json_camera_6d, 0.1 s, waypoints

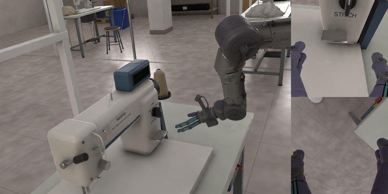R 536 -245 1008, 11 91 40, -95 21 -22, 83, tips 0 -50 96, 8 49 97, -8 49 97. L 125 77 913, -73 30 61, 49 -40 78, 80, tips 0 46 96, 8 -45 97, -8 -46 97. Camera 1371, -11 -91 -40
{"right": {"position": [0.536, -0.245, 1.008], "rotation": [0.288, 0.361, -0.887, -0.952, 0.210, -0.223], "gripper": 0.083, "thumb": [0.000, -0.050, 0.096], "index": [0.008, 0.049, 0.097], "middle": [-0.008, 0.049, 0.097]}, "left": {"position": [0.125, 0.077, 0.913], "rotation": [-0.475, -0.868, -0.145, 0.487, -0.397, 0.778], "gripper": 0.080, "thumb": [0.000, 0.046, 0.096], "index": [0.008, -0.045, 0.097], "middle": [-0.008, -0.046, 0.097]}}

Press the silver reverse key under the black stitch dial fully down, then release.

{"right": {"position": [0.536, -0.245, 1.008], "rotation": [0.288, 0.361, -0.887, -0.952, 0.210, -0.223], "gripper": 0.083, "thumb": [0.000, -0.050, 0.096], "index": [0.008, 0.049, 0.097], "middle": [-0.008, 0.049, 0.097]}, "left": {"position": [0.144, 0.074, 0.899], "rotation": [-0.483, -0.864, -0.145, 0.486, -0.402, 0.776], "gripper": 0.083, "thumb": [0.000, 0.050, 0.096], "index": [0.008, -0.050, 0.097], "middle": [-0.008, -0.049, 0.097]}}
